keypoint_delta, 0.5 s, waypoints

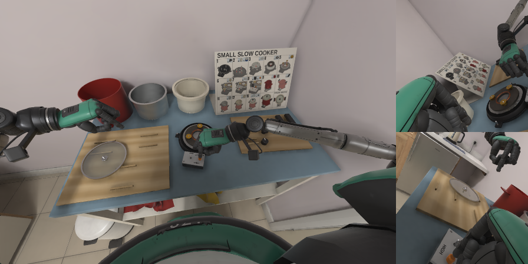R 14 448 242, -33 94 -9, -94 -33 4, 0, tips 21 44 80, 17 47 124, 6 44 74, -10 41 67, -22 38 59. L -251 326 281, 50 82 27, -73 57 -38, 0, tips 21 -44 80, 18 -48 124, 6 -43 74, -10 -40 66, -22 -39 60. Base. Head -9 48. Camera 515, 1 79 62, 100 -1 0

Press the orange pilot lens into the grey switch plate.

R500510500504501501496498501t501500501i499501500m499500501r500499500l500500500 L500500500t500500500i500500500m501500500r500500500l500500500 B500500500
